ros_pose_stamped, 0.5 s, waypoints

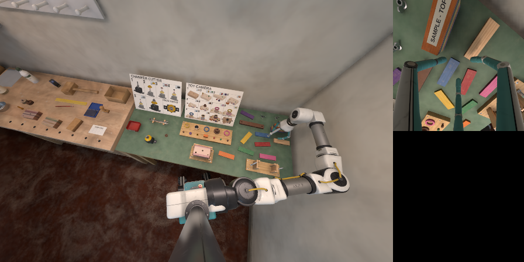R 369 -660 920, 0 1 -100, -95 32 1, 70, tips 0 -42 200, 36 21 200, -36 21 199. Base. Head -8 66. Camera 62 -22 1862, 41 -5 -91, -13 -99 -1
pose: {position: {x: 0.3687, y: -0.6604, z: 0.9202}, orientation: {x: -0.583, y: 0.813, z: 0.006, w: 0.002}}
gripper: {position: 0.0700}
thumb: {thumb_x: 0.0000, thumb_y: -0.0415, thumb_z: 0.1998}
index: {index_x: 0.0358, index_y: 0.0208, index_z: 0.1996}
middle: {middle_x: -0.0358, middle_y: 0.0206, middle_z: 0.1993}
base: {forward: 0.0000, left: 0.0000, turn_left: 0.000}
head: {pan: -0.134, tilt: 1.145}

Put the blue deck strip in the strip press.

pose: {position: {x: 0.3688, y: -0.6609, z: 0.8919}, orientation: {x: -0.583, y: 0.812, z: 0.002, w: 0.002}}
gripper: {position: 0.0703}
thumb: {thumb_x: 0.0000, thumb_y: -0.0418, thumb_z: 0.2000}
index: {index_x: 0.0361, index_y: 0.0210, index_z: 0.1997}
middle: {middle_x: -0.0354, middle_y: 0.0203, middle_z: 0.1997}
base: {forward: 0.0001, left: -0.0001, turn_left: 0.000}
